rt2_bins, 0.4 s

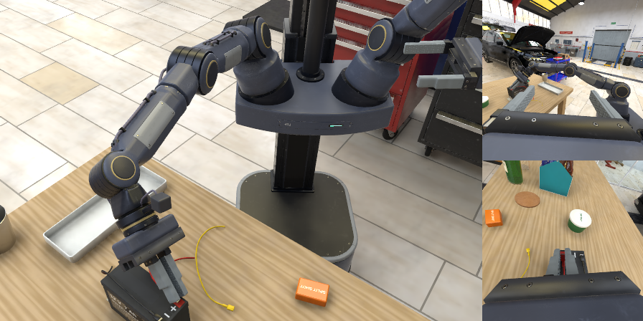R 798 -307 113, 60 49 -63, 77 -55 31, 9. L 453 122 353, -4 -100 -7, -100 4 0, 110. Camera 1191 -189 779, -74 -2 -68, -3 100 0

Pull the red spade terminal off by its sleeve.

0 124 119 129 127 131 127 255 128 129 128 128 128 128 0
